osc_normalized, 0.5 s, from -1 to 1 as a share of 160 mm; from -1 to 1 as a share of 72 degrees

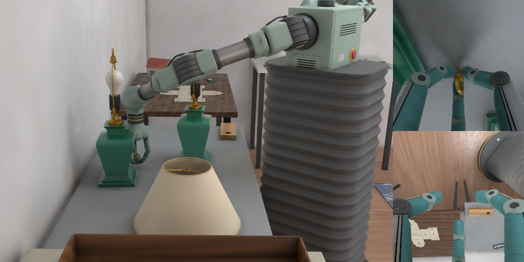R 291 -428 1172, 0 0 -100, -9 100 0, 56, tips 0 -36 146, 31 18 146, -31 18 146. L 513 492 753, 0 0 -100, 82 -57 0, 11, tips 0 14 146, 11 -5 146, -12 -8 146. Base. Camera -739 1732 1421, 59 -75 -30, -79 -62 1

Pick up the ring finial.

[0.000, 0.000, 0.000, 0.000, 0.000, 0.000, 0.22, 0.000, 0.000, 0.000, 0.000, 0.000, 0.000, 0.000, 0.000, 0.000, -0.143, -0.150, 0.639, -0.001, -0.004, 0.075, 1.00, 0.000, 0.000, 0.000, 0.000, 0.000, 0.000, 0.000, 0.000, 0.000, 0.000, 0.000, 0.000]
